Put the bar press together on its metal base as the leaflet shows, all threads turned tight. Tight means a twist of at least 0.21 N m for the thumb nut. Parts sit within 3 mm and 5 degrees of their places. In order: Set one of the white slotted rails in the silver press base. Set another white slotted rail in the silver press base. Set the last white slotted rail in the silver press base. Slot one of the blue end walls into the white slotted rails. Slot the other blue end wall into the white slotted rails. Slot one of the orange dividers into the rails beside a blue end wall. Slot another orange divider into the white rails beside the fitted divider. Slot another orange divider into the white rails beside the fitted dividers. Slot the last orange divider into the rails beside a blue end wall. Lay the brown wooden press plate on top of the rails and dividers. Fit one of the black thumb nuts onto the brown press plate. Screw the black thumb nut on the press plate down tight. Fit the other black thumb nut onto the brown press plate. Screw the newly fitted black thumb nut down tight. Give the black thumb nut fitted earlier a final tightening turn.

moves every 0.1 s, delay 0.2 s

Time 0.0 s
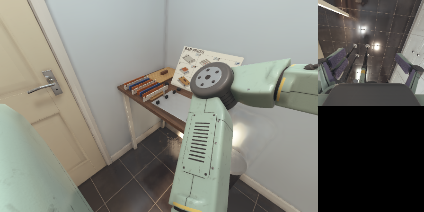C538 R589575253500600500577500436120e534541319 E540538

hold
B501501500
B502504500
B504508500
B506512500
B509516500
B511520500
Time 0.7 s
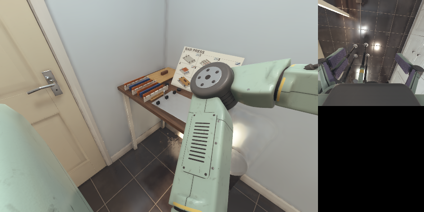C538 R589575253500600500577500436120e533541320 E540538

B513523500
B515527500
B517530499
B519533499
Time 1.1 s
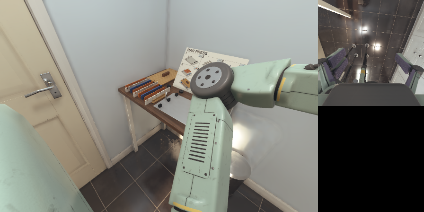C538 R589575253500600500577500436120e534541319 E540538

B520535500
B522538500
B523541500
B524543500
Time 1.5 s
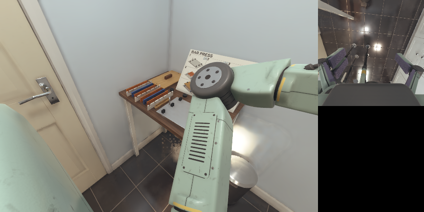C538 R589575253500600500577500436120e533541322 E540538

B524545500
B525546499
B526546499
B526546500
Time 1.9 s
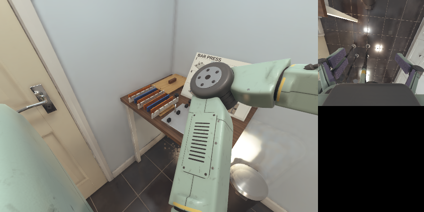C538 R589575253500600500577500436120e533541322 E540538

B527547500
B526547500
B527547499
B525545499
